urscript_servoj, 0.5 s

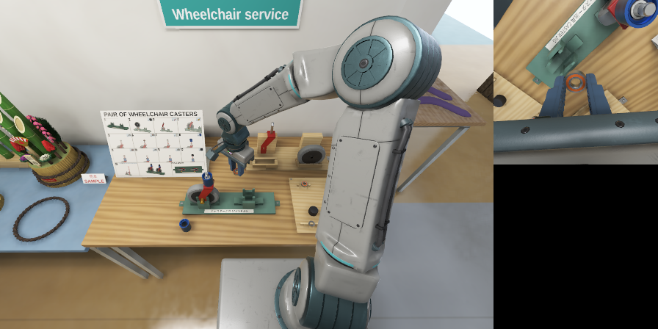R joints 14 29 49 119 -30 46 93, 445 184 222, 0 0 -100, 64 77 0, 25. Torso joints 602. Base. Head 0 51. Camera 0 150 799, 63 0 -78, 0 -100 0
servoj([0.2507, 0.5004, 0.8555, 2.0696, -0.5323, 0.8042, 1.6228])
rq_move(197)
set_torso([0.602])
set_base([0.000, 0.000, 0.0000])
set_head([0.0002, 0.8902])

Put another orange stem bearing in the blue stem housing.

servoj([0.0254, 0.5352, 0.8833, 1.8590, -0.4932, 0.9828, 1.7672])
rq_move(255)
set_base([0.000, 0.000, -0.0002])
